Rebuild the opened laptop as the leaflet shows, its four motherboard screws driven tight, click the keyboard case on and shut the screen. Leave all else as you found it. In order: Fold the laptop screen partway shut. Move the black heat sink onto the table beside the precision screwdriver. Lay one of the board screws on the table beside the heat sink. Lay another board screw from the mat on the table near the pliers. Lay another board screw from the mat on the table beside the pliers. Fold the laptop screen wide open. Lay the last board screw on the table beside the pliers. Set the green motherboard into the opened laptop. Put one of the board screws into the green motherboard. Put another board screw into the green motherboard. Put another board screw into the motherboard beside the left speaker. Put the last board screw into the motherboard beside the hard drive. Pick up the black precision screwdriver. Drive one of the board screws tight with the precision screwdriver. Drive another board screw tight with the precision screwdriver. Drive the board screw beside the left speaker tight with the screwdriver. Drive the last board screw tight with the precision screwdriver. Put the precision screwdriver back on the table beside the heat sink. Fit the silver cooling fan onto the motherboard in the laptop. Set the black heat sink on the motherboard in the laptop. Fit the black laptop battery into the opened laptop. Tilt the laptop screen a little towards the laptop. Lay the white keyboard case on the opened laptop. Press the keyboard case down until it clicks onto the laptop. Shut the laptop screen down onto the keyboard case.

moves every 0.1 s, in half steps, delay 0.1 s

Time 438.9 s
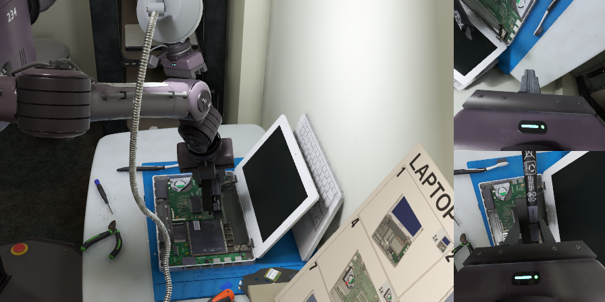C537 R495707496510593536599488504040e440612423 L486698560535592483441536573000e415625628

R546512485464496499500 L544504499493554464500
R540514485468494499500 L544506497493552460500
R532520489474496499500 L548508493493548458500
R516530492482498500500e505532550 L554510483491542454500
R504538494488498500500e506540522 L558514477489538450500
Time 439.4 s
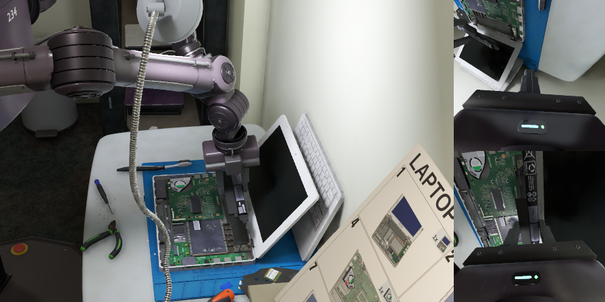C537 R507712492509599505599490513040e444615450 L500699559552573455504550586000e405626630

R496544494e504538506 L561514473487536448500e540504493
R490542498e502532496 L563516473487534446500e560510485
R490530500500500500500e502522492 L560516475487532444500e580516478
R494516502 L556514475485532444500
R496510502 L550514475487530450500
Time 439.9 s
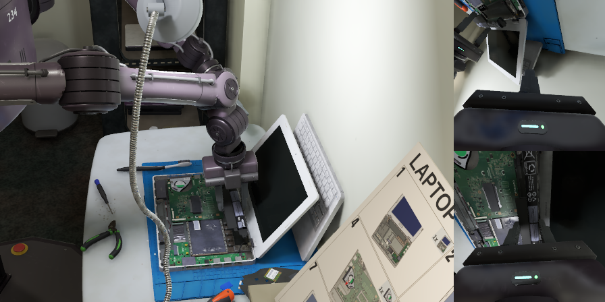C537 R506721491509600501599491514040e445622450 L516702553562541433551544574000e419628627

L540514477489526458500
L526508485491518468500
L514504490494510480500
L506502496498504490500
hold
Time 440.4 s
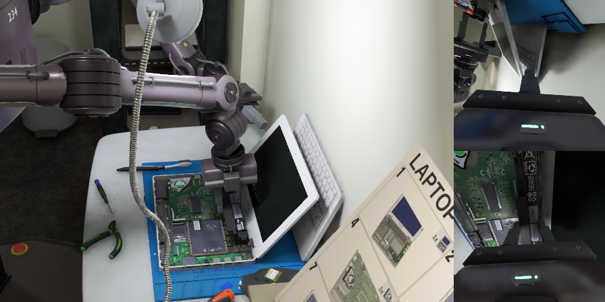C537 R505722491509600501599491514040e445623450 L526705548556514418578526557000e437638616

hold
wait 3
R500498502
hold
R498498500
hold
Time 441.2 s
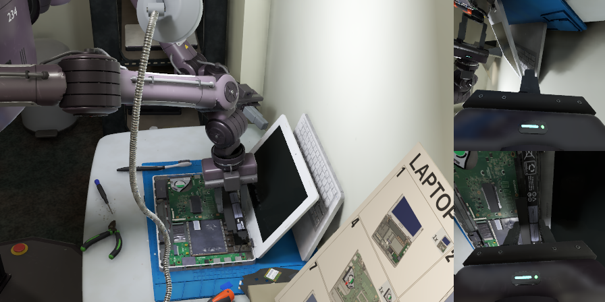C537 R506722491509600501599491514040e445623450 L526705547556513418578525557000e438639615

hold
R500506502
R500512504
R500518504
R502522502
